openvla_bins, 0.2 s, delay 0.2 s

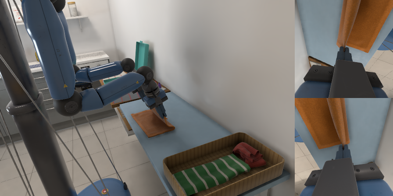R 73 80 919, 37 80 47, 84 -51 19, 5. L -18 5 1118, 38 79 48, -84 51 -18, 5. Base. Camera 540, -11 -91 -40

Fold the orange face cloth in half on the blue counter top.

118 149 132 130 129 127 43 118 149 132 129 129 124 44 128 128 128
